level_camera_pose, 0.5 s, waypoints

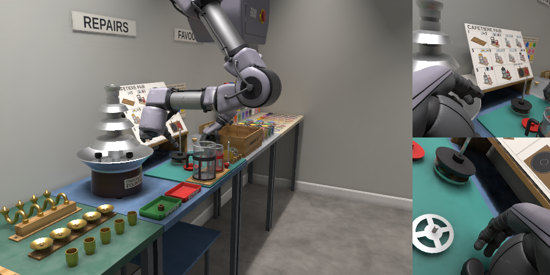R 27 465 1750, 0 100 -1, -98 0 -20, 42, tips 15 18 124, 23 75 125, 5 76 125, -11 40 66, -27 38 59. L -139 271 1141, 37 68 63, 69 25 -68, 96, tips 15 11 123, 26 -103 125, 5 -104 125, -16 -104 122, -40 -101 104. Base. Camera 513, 0 23 97, 100 -1 0
R507616688500600499402500480042t500500500i500500500m500500500r500500500l500500500 L465568535537568563569525432096t500500500i500500500m500500500r500500500l500500500 B500500500

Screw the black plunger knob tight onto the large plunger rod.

R507619688500600500402500480041t500502500i500498500m500498500 Lt500500501i500498500
